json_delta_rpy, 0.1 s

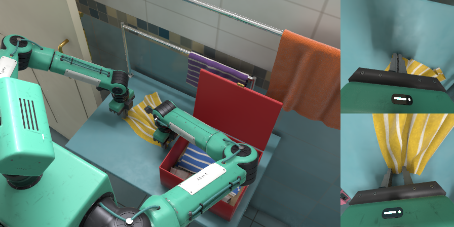R 554 -39 15, 0 1 -100, 100 -1 0, 29. L 576 186 14, -2 0 -100, 100 0 -2, 2. Base. Camera -87 -480 1328, 48 31 -82, 53 -85 -1

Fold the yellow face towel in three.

{"right": {"position": {"x": 0.7, "y": -0.4, "z": 0.7}, "rotation": {"roll": 0.0, "pitch": -0.2, "yaw": -0.1}, "grip": 0.20}, "left": {"grip": 0.00}}
